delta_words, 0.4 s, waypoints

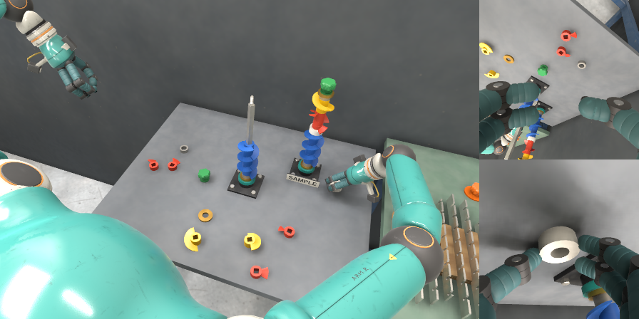R 316 740 621, -32 86 40, -90 -13 -42, 31, tips 0 -25 146, 12 25 147, -12 22 146. L -356 484 697, 49 87 -6, -19 18 97, 32, tips 0 25 130, 12 -24 131, -12 -24 130. Base. Camera 763, 2 72 69, 100 -3 0

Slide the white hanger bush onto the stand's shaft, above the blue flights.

R right 0 tipaway 0 close 19t500508497i500492498m500494498 L right 0 ccw 1 open 1t500500500i500500501m500501500 B500500500
